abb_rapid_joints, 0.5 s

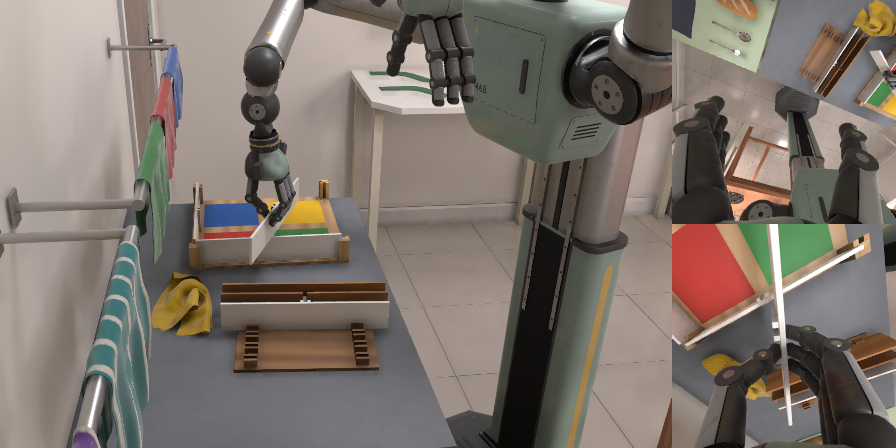R joints 107 46 -125 108 -65 9 10, 481 -266 152, -7 4 -100, -75 65 8, 0, tips 0 -10 144, 23 8 146, 0 7 146, -23 7 146. L joints 164 25 -134 104 -77 61 -121, 444 196 551, 0 0 -100, 0 -100 0, 126, tips 0 76 145, 23 -74 147, 0 -74 147, -23 -74 147. Torso joints 805. Base. Camera 993 1001 800, -42 -79 -44, -89 45 3
T_ROB_R: MoveAbsJ [107.4,46.2,-125.4,107.8,-64.8,9.4,9.7], vmax, fine, tool0;
T_ROB_R: g_MoveTo 0.0;
T_ROB_R: Set_thumb [0.0,-9.8,143.7];
T_ROB_R: Set_index [23.0,7.5,146.4];
T_ROB_R: Set_middle [0.0,7.3,146.4];
T_ROB_R: Set_ring [-23.0,7.2,146.3];
T_ROB_L: MoveAbsJ [164.1,24.6,-133.9,103.6,-77.0,60.8,-120.9], vmax, fine, tool0;
T_ROB_L: g_MoveTo 126.1;
T_ROB_L: Set_thumb [0.0,75.7,144.9];
T_ROB_L: Set_index [23.0,-74.0,146.6];
T_ROB_L: Set_middle [0.0,-74.0,146.6];
T_ROB_L: Set_ring [-23.0,-74.0,146.6];
Set_torso [804.9];
Set_base [0.0,0.0,0.0];

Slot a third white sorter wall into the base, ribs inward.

T_ROB_R: MoveAbsJ [109.3,55.9,-127.6,108.8,-68.6,8.1,-21.5], vmax, fine, tool0;
T_ROB_R: g_MoveTo 0.3;
T_ROB_R: Set_thumb [0.0,18.0,125.9];
T_ROB_R: Set_index [23.0,-9.7,138.2];
T_ROB_R: Set_middle [0.0,-10.7,137.4];
T_ROB_R: Set_ring [-23.0,-9.6,138.3];
T_ROB_L: MoveAbsJ [164.0,24.7,-133.8,103.7,-76.9,60.7,-120.7], vmax, fine, tool0;
Set_torso [805.9];
